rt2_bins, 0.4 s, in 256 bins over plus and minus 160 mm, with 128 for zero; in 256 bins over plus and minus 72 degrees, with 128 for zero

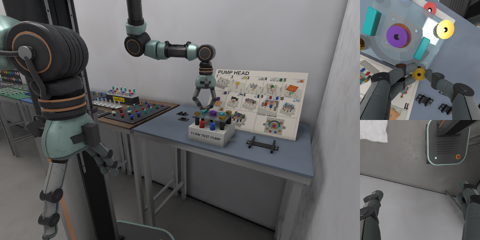R 182 -289 138, 0 0 -100, 0 100 0, 126, tips 0 -75 146, 12 74 147, -12 74 147. L 323 332 119, 0 0 -100, -99 -12 0, 12, tips 0 16 144, 12 -12 146, -12 -14 146. Base. Camera 412 -512 374, -22 91 -35, 97 23 -2

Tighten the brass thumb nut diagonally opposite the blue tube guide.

0 128 128 128 128 128 128 0 128 128 128 128 128 128 128 128 128 128 128 128 128 128 117 255 128 128 128 128 128 128 128 128 128 128 128 128
